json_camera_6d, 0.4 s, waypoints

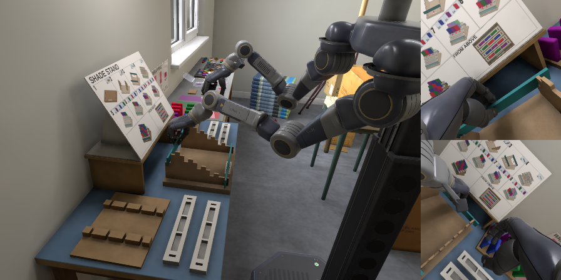R 15 -182 1191, -5 88 47, -100 0 -9, 30, tips 15 24 124, 24 69 125, 6 69 125, -10 40 66, -21 39 60. L -133 6 1095, -19 86 48, 97 24 -5, 0, tips 15 -39 124, 24 -54 125, 6 -53 126, -10 -40 62, -19 -35 60. Base. Camera 644, 5 -88 -47
{"right": {"position": [0.015, -0.182, 1.191], "rotation": [0.082, 0.471, -0.878, -0.996, -0.003, -0.094], "gripper": 0.030, "thumb": [0.015, 0.024, 0.124], "index": [0.024, 0.069, 0.125], "middle": [0.006, 0.069, 0.125], "ring": [-0.010, 0.040, 0.066], "little": [-0.021, 0.039, 0.060]}, "left": {"position": [-0.133, 0.006, 1.095], "rotation": [0.164, -0.456, 0.875, 0.968, 0.244, -0.054], "gripper": 0.000, "thumb": [0.015, -0.039, 0.124], "index": [0.024, -0.054, 0.125], "middle": [0.006, -0.053, 0.126], "ring": [-0.010, -0.040, 0.062], "little": [-0.019, -0.035, 0.060]}, "base": [0.000, 0.000, 0.000]}

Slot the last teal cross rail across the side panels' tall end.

{"right": {"position": [0.016, -0.182, 1.190], "rotation": [0.084, 0.473, -0.877, -0.995, -0.004, -0.097], "gripper": 0.030, "thumb": [0.015, 0.025, 0.124], "index": [0.024, 0.069, 0.125], "middle": [0.006, 0.070, 0.125], "ring": [-0.010, 0.041, 0.066], "little": [-0.020, 0.038, 0.060]}, "left": {"position": [-0.135, 0.007, 1.096], "rotation": [0.164, -0.454, 0.876, 0.975, 0.210, -0.074], "gripper": 0.000, "thumb": [0.021, -0.079, 0.100], "index": [0.018, -0.033, 0.115], "middle": [0.005, -0.031, 0.112], "ring": [-0.010, -0.040, 0.062], "little": [-0.017, -0.035, 0.061]}, "base": [0.000, 0.000, 0.000]}
